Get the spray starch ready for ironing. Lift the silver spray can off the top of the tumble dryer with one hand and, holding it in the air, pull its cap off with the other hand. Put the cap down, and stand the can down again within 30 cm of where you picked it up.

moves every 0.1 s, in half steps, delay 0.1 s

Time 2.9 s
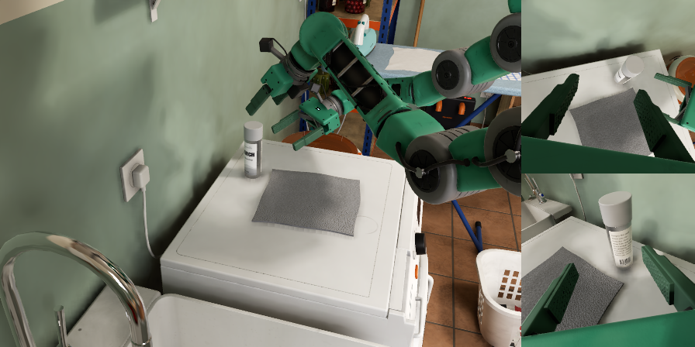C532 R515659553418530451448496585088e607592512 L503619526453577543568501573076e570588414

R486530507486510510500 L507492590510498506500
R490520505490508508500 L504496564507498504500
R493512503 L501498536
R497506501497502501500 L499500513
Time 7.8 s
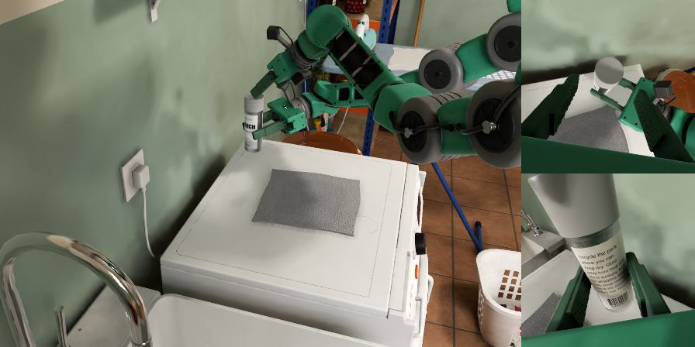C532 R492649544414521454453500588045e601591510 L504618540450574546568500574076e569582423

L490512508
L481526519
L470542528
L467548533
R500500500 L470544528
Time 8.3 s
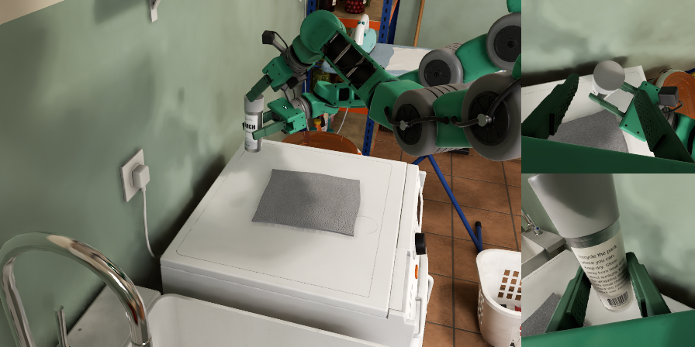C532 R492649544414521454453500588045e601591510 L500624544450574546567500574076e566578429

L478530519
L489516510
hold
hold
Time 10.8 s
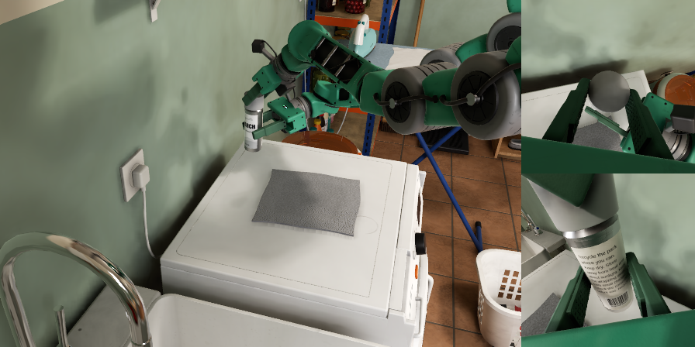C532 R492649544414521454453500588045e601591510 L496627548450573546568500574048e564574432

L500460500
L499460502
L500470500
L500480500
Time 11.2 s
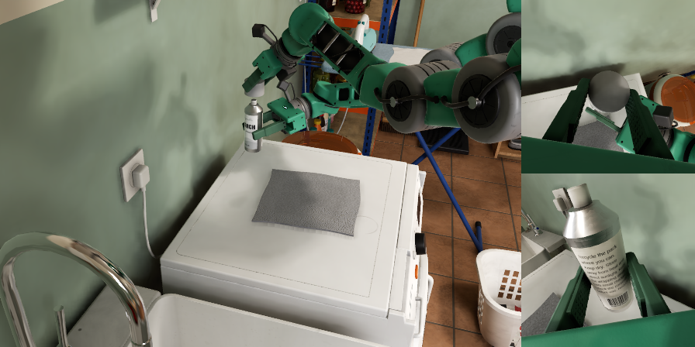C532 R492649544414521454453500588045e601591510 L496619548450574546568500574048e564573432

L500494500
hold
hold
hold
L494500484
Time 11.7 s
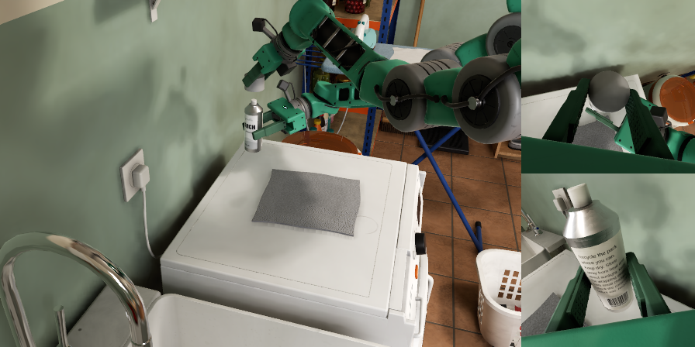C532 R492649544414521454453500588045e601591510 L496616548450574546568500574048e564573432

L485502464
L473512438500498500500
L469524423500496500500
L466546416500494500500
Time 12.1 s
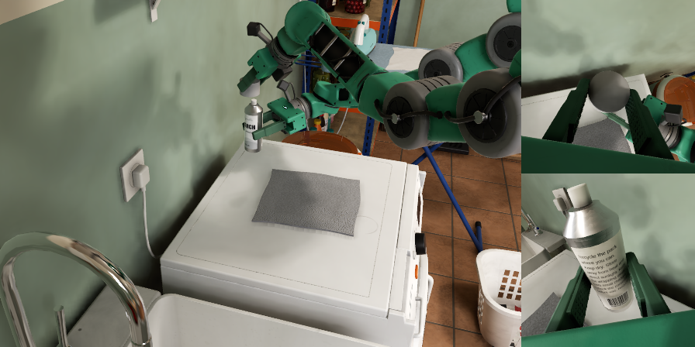C532 R492649544414521454453500588045e601591510 L492618537450574545567500575048e564581423

L466562419499494502500
L470580428499492502500
L475588439500492500500
L477596447500494500500
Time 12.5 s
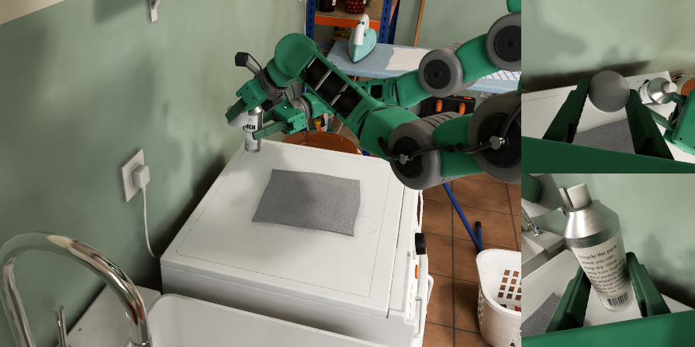C532 R492649544414521454453500588045e601591510 L486633522447573543563500578048e565589413

L479598451500494500500
L479600451502494501500
L482600453502494501500
L483600456500494500500
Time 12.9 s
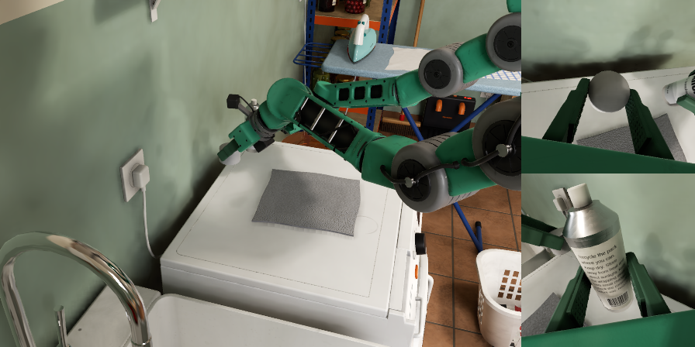C532 R492649544414521454453500588045e601591510 L482651514446573541560500580048e566593409

L484600461500494500500
L488598471
L491588480e484486514
Re501506498 L495568490e484482518
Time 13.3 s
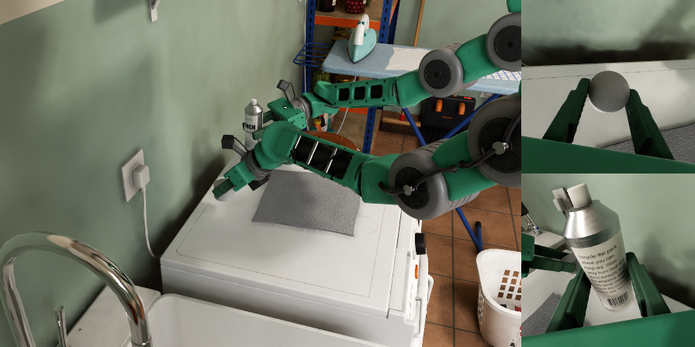C532 R492649544414521454453500588045e601591510 L479671506444573539557500582048e565595407

L498544496500500500528e486484517
L501522498e494496510
Le498498503
L502502501
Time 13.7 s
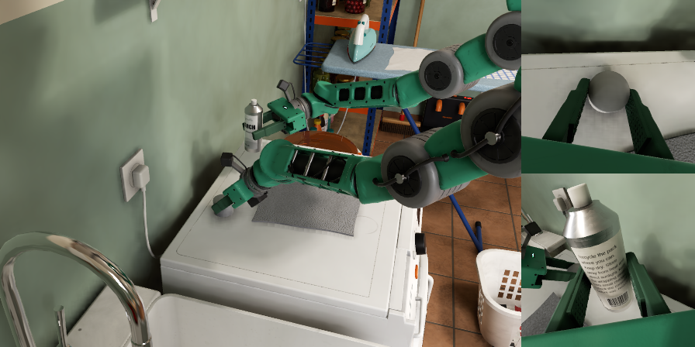C532 R492649544414521454453500588045e601592510 L479679505444573539557500582052e562592410

hold
hold
hold
hold
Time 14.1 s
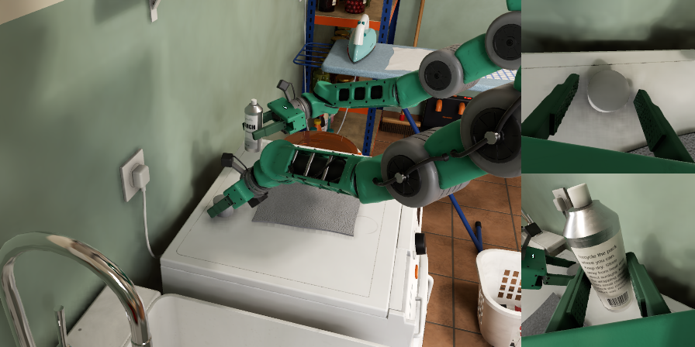C532 R492649544414521454453500588045e601592510 L479679505444573539557500582076e562592410

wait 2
R500512500 L509486494
R500528500 L521470485
R500550500 L540450471
R500564500 L553436462
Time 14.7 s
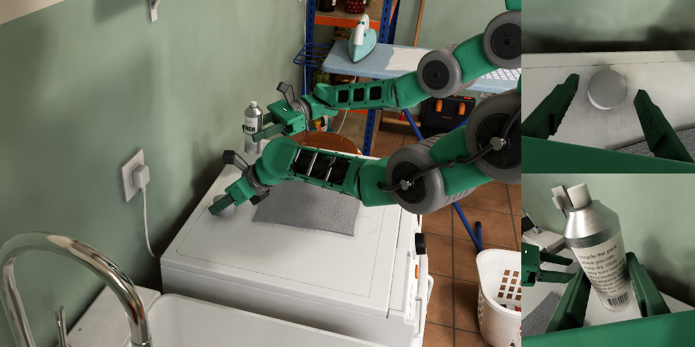C532 R492652544414521454453500588045e600592511 L481676504444573539557500582076e565594407

R500568500 L556426460
R500564500 L553428462
R499550502 L543442470
R499534502500500500540 L527460479
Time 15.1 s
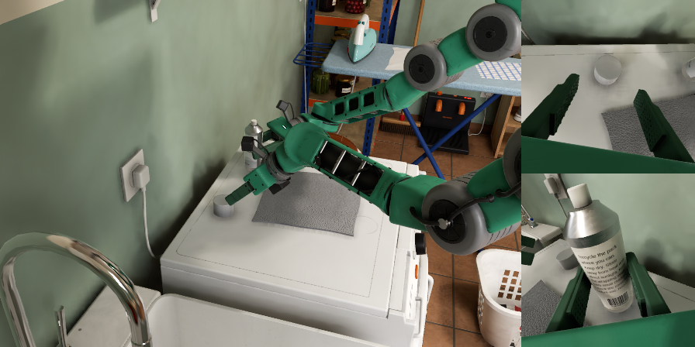C532 R492665544414521454453500588045e594591518 L492662496444573539558500582076e576600392

R499518502500500500540e484490518 L514482490e510512485
R499506502501500498540 L504492498
R500502500501500498540
R501502498500500500540
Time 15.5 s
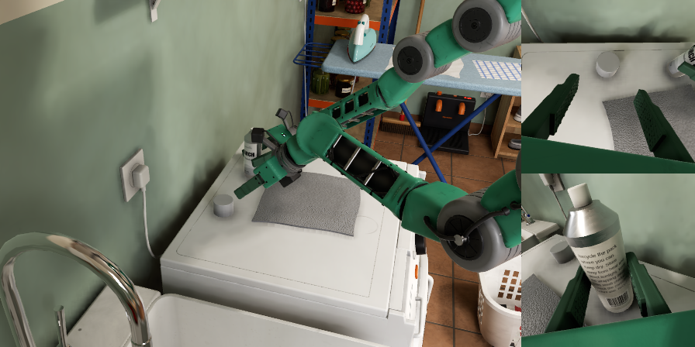C532 R492669544414521454453500588047e590589523 L496657494444573539557500582076e579602388

hold
hold
hold
hold
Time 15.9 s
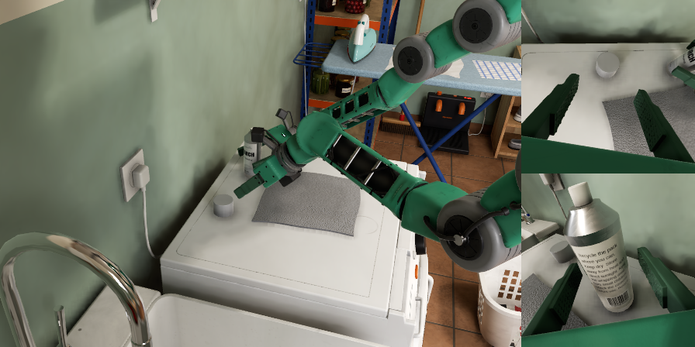C532 R492669544414521454453500588086e590589523 L495657494444573539557500582076e579602388

hold
hold
hold
R516496508502500497500
R531492518504500490500e541516469
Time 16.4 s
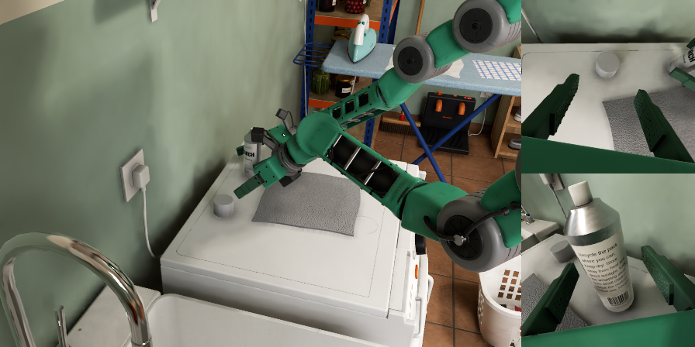C532 R493669544414522454453500588087e591589522 L495657494444573539557500582076e579602388

R551486528508500484500e563528450
R562480533512500477500e565524442 Le500502500
R567464536517500470500
R569448537517500466500
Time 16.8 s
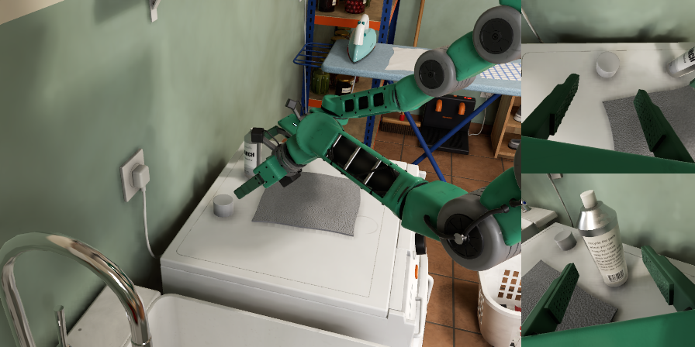C532 R503666550417535456453500588087e600593515 L496657494444573539557500582076e579601388

R561436534519500467500
R553438529518500469500
R539448520513500475500
R528462516509498482500
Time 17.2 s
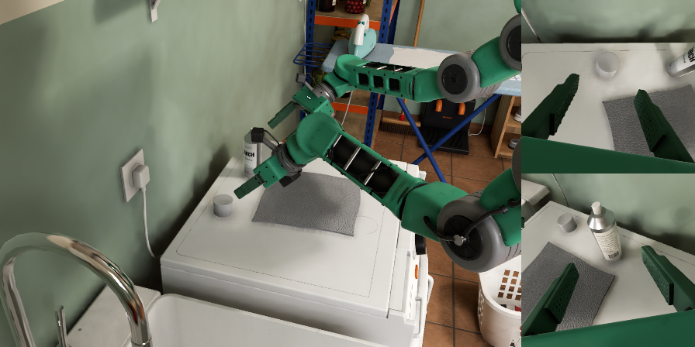C532 R515653557428559463454499589087e610591503 L495657494444573539557500582076e579602388

R516480508504498490500
hold
hold
hold
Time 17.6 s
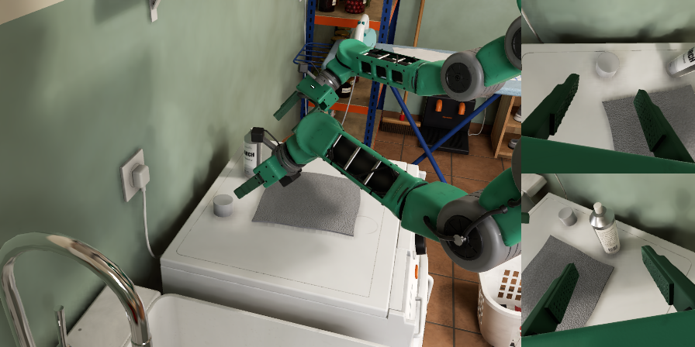C532 R518650558431563464453500588087e611591503 L495657494444573539557500582076e579602388

hold
hold
hold
hold
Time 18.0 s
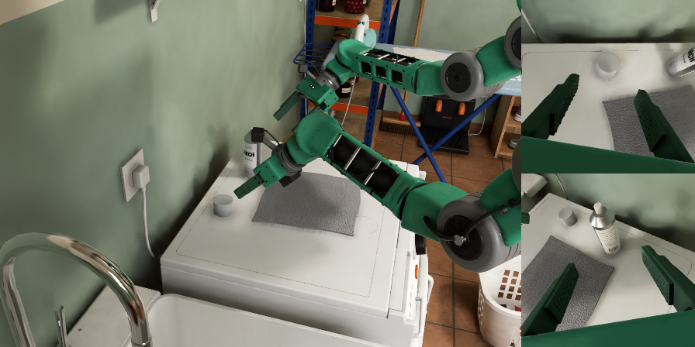C532 R517650558431563463453500588087e611591503 L495657494444573539557500582076e579602388

hold
hold
hold
hold
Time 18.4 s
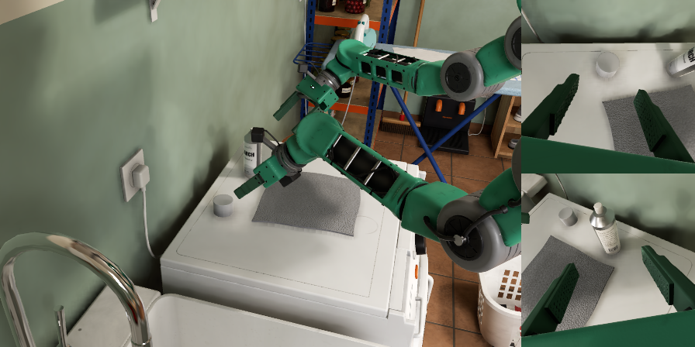C532 R517650558431563463453500588087e611591503 L495657494444573539557500582076e579602388

done
